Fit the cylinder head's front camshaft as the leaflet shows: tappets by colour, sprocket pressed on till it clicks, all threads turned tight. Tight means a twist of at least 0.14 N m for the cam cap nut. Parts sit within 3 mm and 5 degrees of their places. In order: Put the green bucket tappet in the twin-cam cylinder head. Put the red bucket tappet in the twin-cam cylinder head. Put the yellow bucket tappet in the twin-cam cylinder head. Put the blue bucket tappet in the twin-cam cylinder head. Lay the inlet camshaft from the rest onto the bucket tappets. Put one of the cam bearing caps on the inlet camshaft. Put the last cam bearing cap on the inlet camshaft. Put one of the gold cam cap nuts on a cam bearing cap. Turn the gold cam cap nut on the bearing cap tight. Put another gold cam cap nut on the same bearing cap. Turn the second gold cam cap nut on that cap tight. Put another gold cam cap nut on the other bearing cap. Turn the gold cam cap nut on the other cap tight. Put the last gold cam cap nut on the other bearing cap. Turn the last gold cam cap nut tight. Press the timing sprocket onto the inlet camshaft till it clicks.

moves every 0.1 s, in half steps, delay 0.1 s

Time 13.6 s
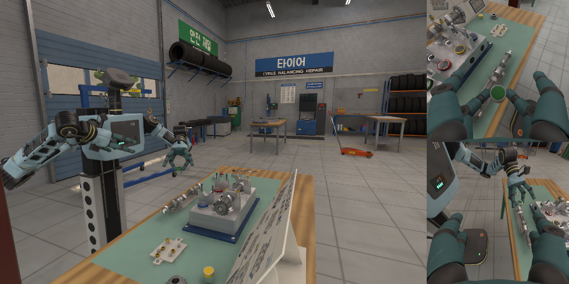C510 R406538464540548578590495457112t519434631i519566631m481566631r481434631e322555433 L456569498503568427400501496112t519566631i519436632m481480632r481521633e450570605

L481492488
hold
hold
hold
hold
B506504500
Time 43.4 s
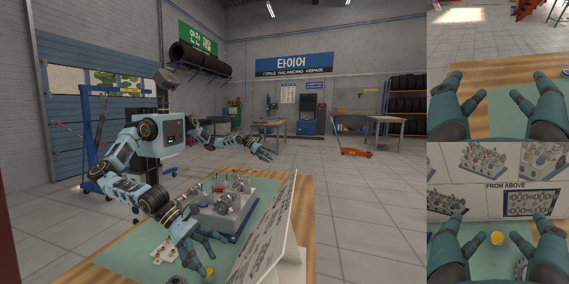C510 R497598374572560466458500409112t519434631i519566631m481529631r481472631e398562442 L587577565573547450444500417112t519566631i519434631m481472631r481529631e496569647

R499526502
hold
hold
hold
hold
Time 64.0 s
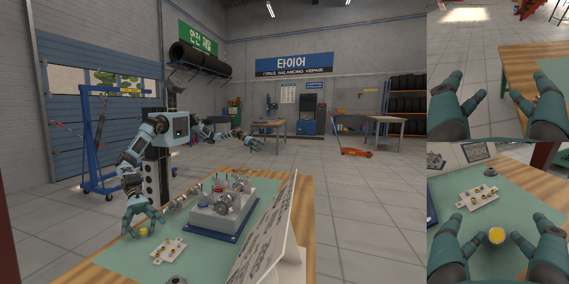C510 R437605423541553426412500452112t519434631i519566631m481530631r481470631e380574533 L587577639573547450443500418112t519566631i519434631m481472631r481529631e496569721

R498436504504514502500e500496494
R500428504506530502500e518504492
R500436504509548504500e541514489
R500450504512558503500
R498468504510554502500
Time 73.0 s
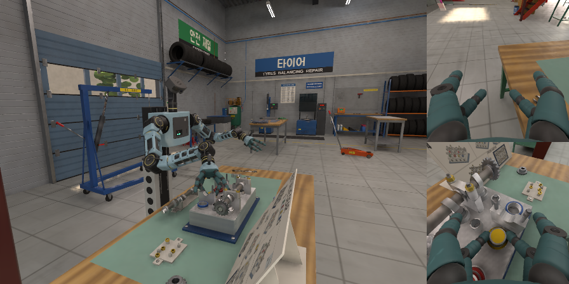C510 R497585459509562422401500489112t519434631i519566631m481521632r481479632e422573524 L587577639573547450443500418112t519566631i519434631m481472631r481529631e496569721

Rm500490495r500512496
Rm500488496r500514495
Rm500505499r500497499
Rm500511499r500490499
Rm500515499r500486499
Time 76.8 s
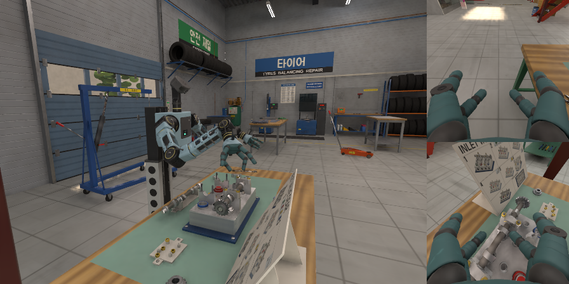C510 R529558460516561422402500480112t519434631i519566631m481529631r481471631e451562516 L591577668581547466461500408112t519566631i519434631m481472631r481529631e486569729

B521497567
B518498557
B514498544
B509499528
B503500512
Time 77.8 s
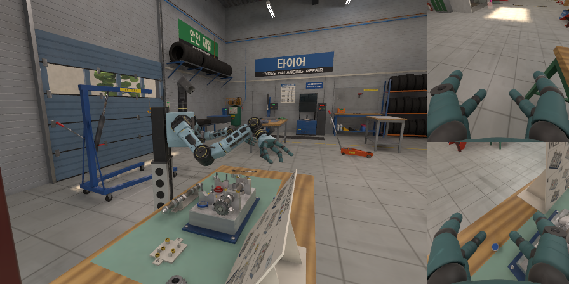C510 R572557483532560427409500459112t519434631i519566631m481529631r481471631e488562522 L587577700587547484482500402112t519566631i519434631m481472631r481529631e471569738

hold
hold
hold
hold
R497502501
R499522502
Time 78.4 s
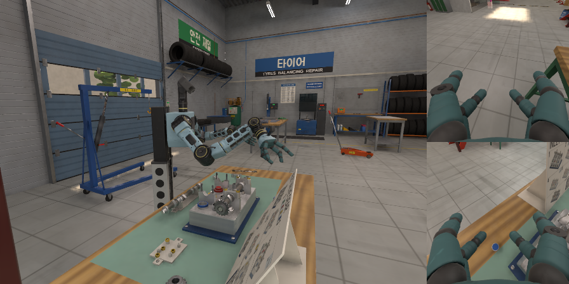C510 R572557483532560427409500459112t519434631i519566631m481529631r481471631e488562522 L588577700587547484482500402112t519566631i519434631m481472631r481529631e471569738

R499548502
R500584504
R500614504
R502628505500498500500e467540512
R502628505e469536513
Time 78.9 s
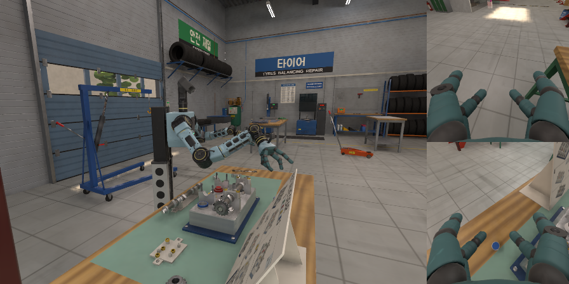C510 R573569484532560427409500459112t519434631i519566631m481529631r481471631e485567523 L588577700587547484482500402112t519566631i519434631m481472631r481529631e471569738

R500606506e477526510
R500578504
R498544504
hold
hold
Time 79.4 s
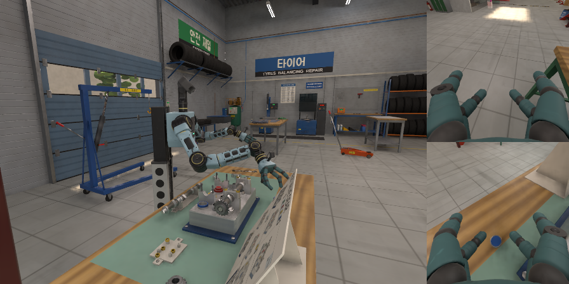C510 R573589485533560427409500459112t519434631i519566631m481529631r481471631e480572525 L588577700587547484482500402112t519566631i519434631m481472631r481529631e471569738

hold
hold
R502520501
R504542502498500499500
R506558502
R504556502
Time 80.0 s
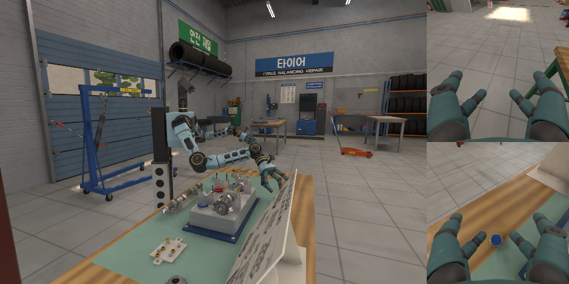C510 R574593485533560427409500459112t519434631i519566631m481529631r481471631e480573526 L588577700587547484482500402112t519566631i519434631m481472631r481529631e471569738

R502550501
R499540502501498498500
R497526501
hold
R498504499500500500500
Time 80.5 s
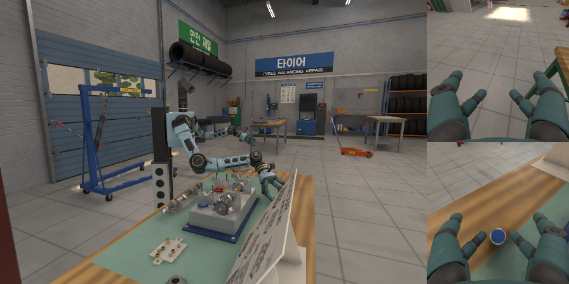C510 R575603485534560427409500458112t519434631i519566631m481529631r481471631e480575529 L588577700587547484482500402112t519566631i519434631m481472631r481529631e471569738

hold
hold
hold
Rm500490500r500510500
hold
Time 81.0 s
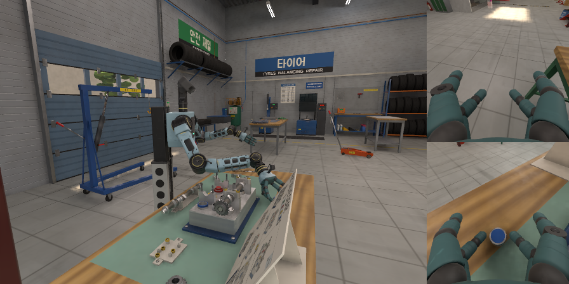C510 R575603485534560427409500458112t519434631i519566631m481529631r481471631e480576529 L588577700587547484482500402112t519566631i519434631m481472631r481529631e471569738

Rr500509500
R497498501
Rm500494499r500506499
Rm500491498r500509499
Rm500488497r500512498
Rm500486496r500514497
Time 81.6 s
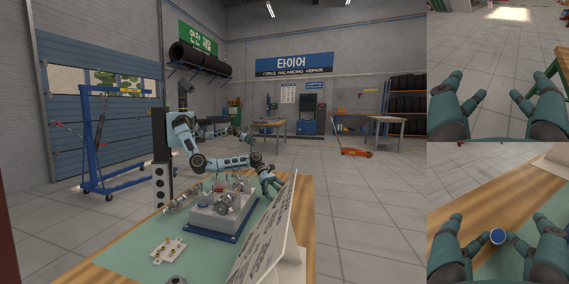C510 R575603485534560427409500458112t519434631i519566631m481521632r481479632e480576529 L588577700587547484482500402112t519566631i519434631m481472631r481529631e471569738

Rm500484495r500516495
Rm500482493r500517493
hold
hold
R498472499m500497499r500503498
R498446506500498500500m500496499r500505498
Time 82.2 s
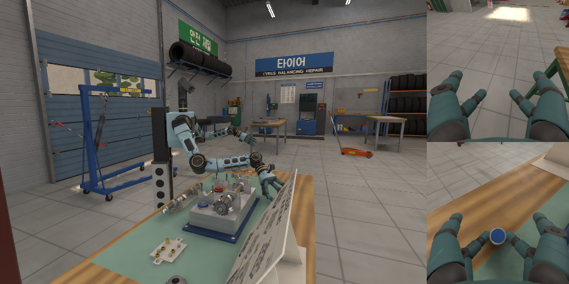C510 R575603485534560427409500458112t519434631i519566631m481520632r481480632e480576529 L588577700587547484482500402112t519566631i519434631m481472631r481529631e471569738

R498422527500484500500m500494498r500507497
R497418559502466501500m500492498r500510497
R496424598502442501500m500490497r500513496
R495434628503424503500m500487496r500515495
R496442646501412503500e441492465
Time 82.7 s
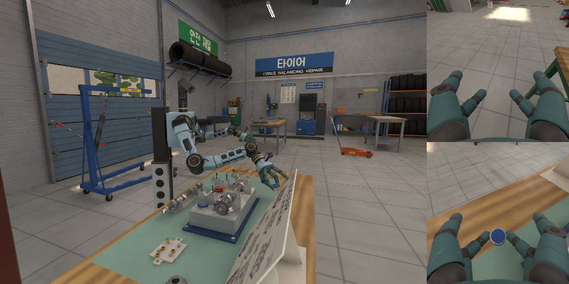C510 R575589495548561436420500440112t519434631i519566631m481521632r481480631e476575526 L588577700587547484482500402112t519566631i519434631m481472631r481529631e471569738

R496446652503408503500e450484464
R499448655503406503500e465476464
R498448657503404503500m500495499r500503500e481472468
R500448658503404503500m500493499r500505500e498470473
R499446655500404504500m500491498r500507500
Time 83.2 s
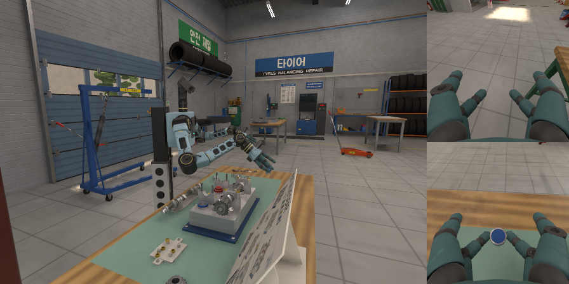C510 R575578527574563477471499404112t519434631i519566631m481521632r481479632e467572519 L588577700587547484482500402112t519566631i519434631m481472631r481529631e471569738

R501446656500404504500m500488496r500510498
R501446656500404504500m500487495r500513496
R503446657500404504500m500486494r500515494
R503446657501404503500
R503444657501404503500
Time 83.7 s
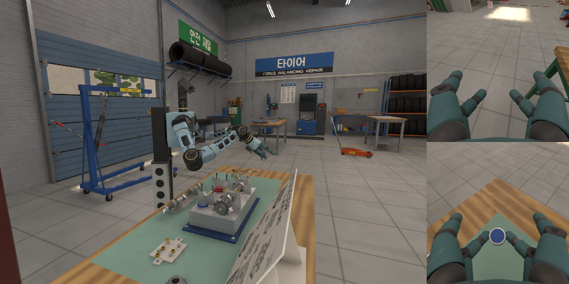C510 R576568560570566526536498407112t519434631i519566631m481519631r481479632e473567517 L588577700587547484482500402112t519566631i519434631m481472631r481529631e471569738

R503444655501406503500m500498500r500505498
R505446651499408502500m500496500r500507497
R504450642499416502500m500495500r500510496
R502458616497430501500m500491499r500512495
R499468586497448501500m500488498r500513496
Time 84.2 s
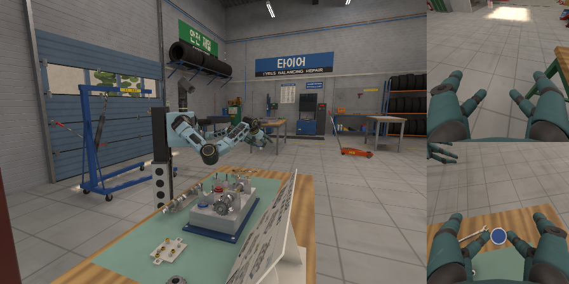C510 R577558591540568562584500446112t519434631i519566631m481522632r481480631e494562528 L588577700587547484482500402112t519566631i519434631m481472631r481529631e471569738

R497480549500470500500m500484495r500513496
R497490523
hold
Rr500501501
Rr500502501
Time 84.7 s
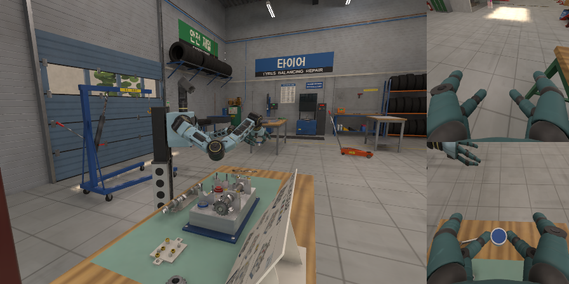C510 R577555600528568567593500462112t519434631i519566631m481521633r481481631e503559535 L588577700587547484482500402112t519566631i519434631m481472631r481529631e471569738

Rr500504500
Rr500510498
Rr500514497
R497500497
hold
hold
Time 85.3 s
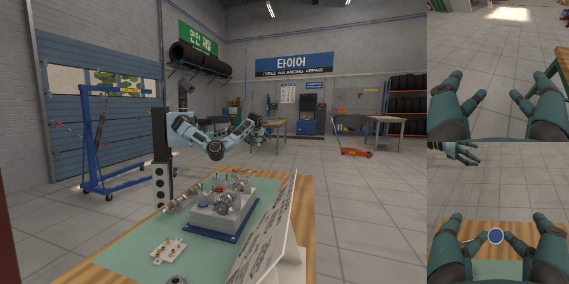C510 R577555600528568567592500462112t519434631i519566631m481517631r481476633e503559535 L588577700587547484482500402112t519566631i519434631m481472631r481529631e471569738

hold
hold
B498496498
B496489494
B492480490
B489472485
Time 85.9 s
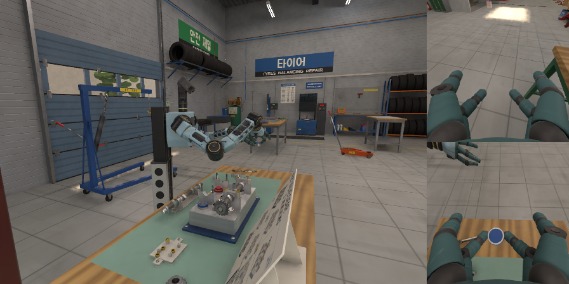C510 R576556596529569567592500461112t519434631i519566631m481517631r481476633e501559533 L588577697587547483481499402112t519566631i519434631m481472631r481529631e471569736

B485465481
B483458477
B480452474
B477446471
B475442469
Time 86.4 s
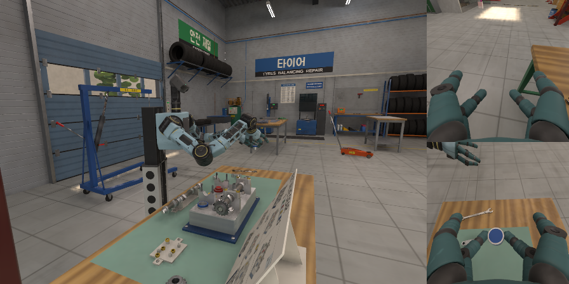C510 R563556564534569565589500454112t519434631i519566631m481517631r481476633e486559509 L583577664585547476473500404112t519566631i519434631m481472631r481529631e470569714

B474438467
B472435465
B471432464
B471432463
B471432463
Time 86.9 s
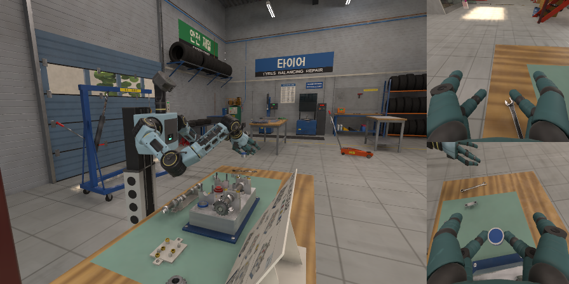C510 R539556516542568560582500443112t519434631i519566631m481517631r481476633e456559473 L571577612581547466462500408112t519566631i519434631m481472631r481529631e465569678

B471433464
B472435465
B474439467
B476443469
B478447472
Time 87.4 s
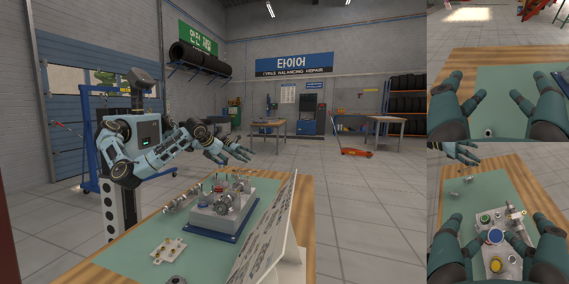C510 R508556471549568554575500433112t519434631i519566631m481517631r481476633e420559438 L552577562577547456450500413112t519566631i519434631m481472631r481529631e455569640

B480453475
B483459478
B486467482
B489474486
B493482490
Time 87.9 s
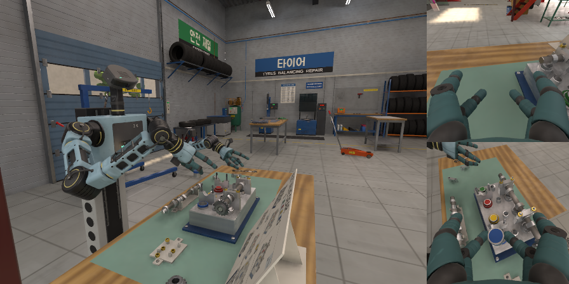C510 R485556444553568550569500428112t519434631i519566631m481517631r481476633e393559417 L536577531573547450443500418112t519566631i519434631m481472631r481529631e446569615

B497490495
hold
hold
hold
hold
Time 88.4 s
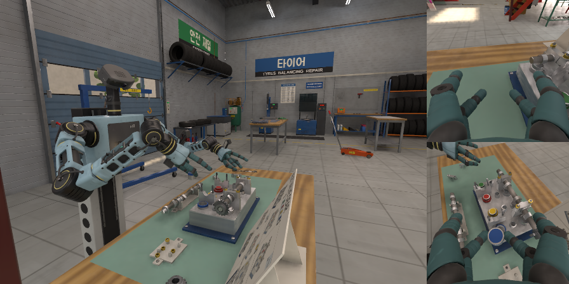C510 R482556440554568549568500427112t519434631i519566631m481517631r481476633e388559413 L534577527572547449442500418112t519566631i519434631m481472631r481529631e444569610

hold
hold
hold
hold
hold
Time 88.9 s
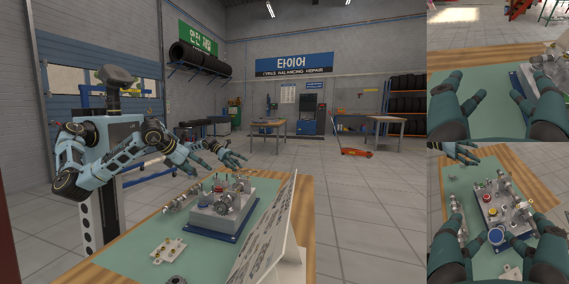C510 R482556440554568549568500427112t519434631i519566631m481517631r481476633e388559413 L534577527572547449442500418112t519566631i519434631m481472631r481529631e444569610

hold
R499520497
R502546496
R503578493
R505594489
R504590491
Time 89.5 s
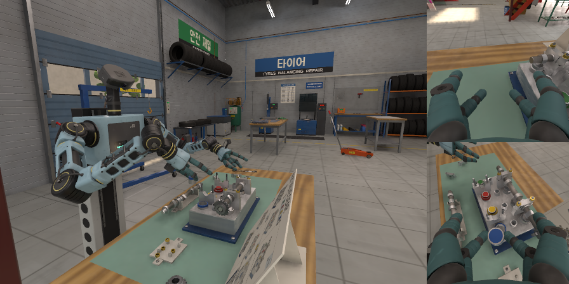C510 R482561440554568550568500427112t519434631i519566631m481517631r481476633e386561413 L534577527572547449442500418112t519566631i519434631m481472631r481529631e444569610

R503570493
R502542496
hold
hold
hold
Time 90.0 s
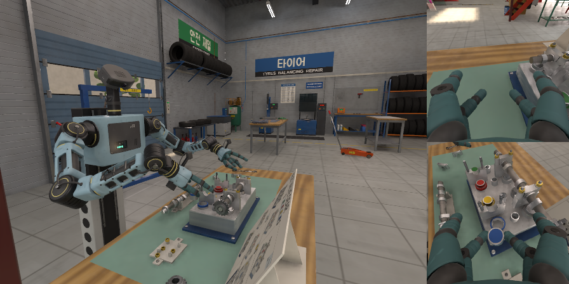C510 R484575438554568550568500427112t519434631i519566631m481517631r481476633e383566415 L534577527572547449442500418112t519566631i519434631m481472631r481529631e444569610

hold
R514504514496500505500
R530512527491500511500
R541518536488500514500
R543522537486500514500
R530522527490500509500
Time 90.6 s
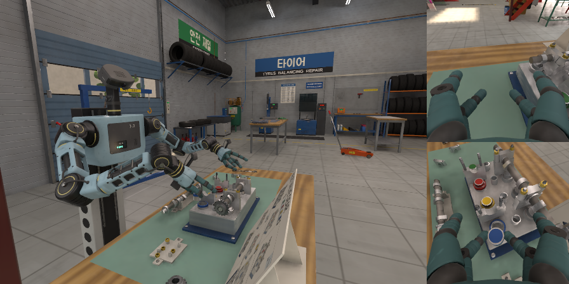C510 R487577441550573547568500427112t519434631i519566631m481517631r481476633e388564417 L534577527572547449442500418112t519566631i519434631m481472631r481529631e444569610

R517522518
R505520509
R500516504
R499510502
R500506500501500498500
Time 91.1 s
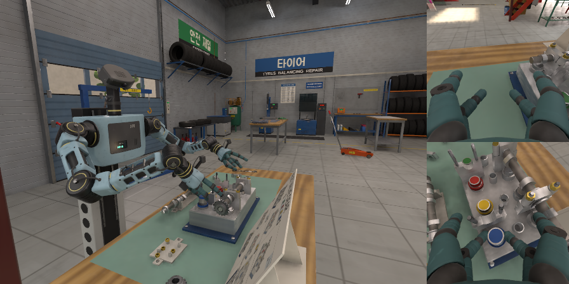C510 R492582445547577544568500427112t519434631i519566631m481517631r481476633e393564420 L534577527572547449442500418112t519566631i519434631m481472631r481529631e444569610

R500504500507500494500
R496504498512500487500
R493506495516500483500
R490506494517500481500
R490508492516500483500
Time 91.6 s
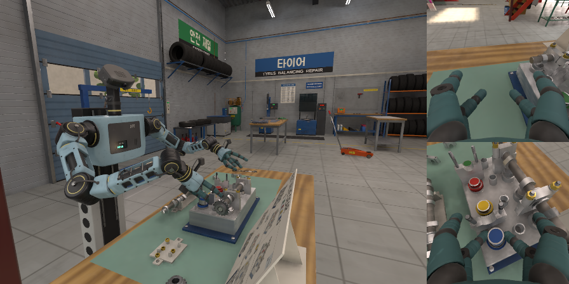C510 R492583445551572548568500427112t519434631i519566631m481517631r481476633e391566420 L534577527572547449442500418112t519566631i519434631m481472631r481529631e444569610

R492510494512500486500
R493510495
R496508498
hold
R498502499
